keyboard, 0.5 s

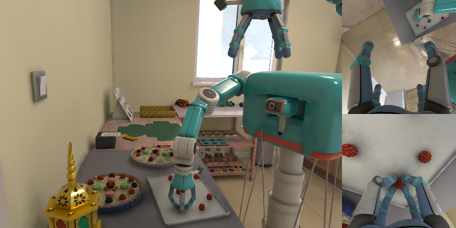R 49 490 743, -1 100 -2, -4 -2 -100, 17, tips 0 -15 123, 15 0 124, 0 15 124, -16 0 123. L 190 -24 544, 0 100 0, -48 0 88, 126, tips 0 73 123, 73 0 123, 0 -73 123, -73 0 123. Base. Camera 1272, 1 21 98, 100 -2 0

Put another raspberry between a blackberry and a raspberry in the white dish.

R> a2 r19 w3 x16
